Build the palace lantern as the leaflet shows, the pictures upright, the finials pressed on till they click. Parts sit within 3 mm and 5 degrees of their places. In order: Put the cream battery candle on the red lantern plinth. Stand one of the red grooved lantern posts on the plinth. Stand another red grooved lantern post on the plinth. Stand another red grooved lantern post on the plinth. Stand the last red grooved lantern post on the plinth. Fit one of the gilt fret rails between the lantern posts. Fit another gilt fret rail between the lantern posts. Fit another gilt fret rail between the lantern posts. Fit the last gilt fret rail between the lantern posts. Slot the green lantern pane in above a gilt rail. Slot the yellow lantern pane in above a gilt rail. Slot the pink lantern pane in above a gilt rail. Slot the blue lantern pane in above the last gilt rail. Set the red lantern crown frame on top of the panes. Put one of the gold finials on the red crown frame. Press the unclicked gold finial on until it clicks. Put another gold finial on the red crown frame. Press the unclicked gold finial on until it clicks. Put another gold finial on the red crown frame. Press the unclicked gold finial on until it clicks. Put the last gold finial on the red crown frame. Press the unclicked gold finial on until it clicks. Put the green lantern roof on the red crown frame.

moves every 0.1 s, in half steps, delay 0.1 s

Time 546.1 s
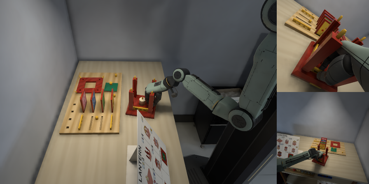C541 R528699453496600503404496527000t520544649i522567650m508553578r486551569e614643380

Rt500499500i500500499
Ri500500499
Rt500499500i500501500
R500496500t500499500i500501500
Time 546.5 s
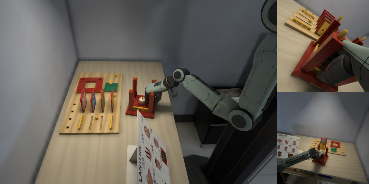C541 R528699453496600503404496527000t520543649i522568650m508553578r486551569e614643380

R500476500t500497500i499503500
R498450501t500494500i499507500m500500502r500499503
R489422504t500494500i499508500m500499506r500499506
R474408511m500499505r500499506
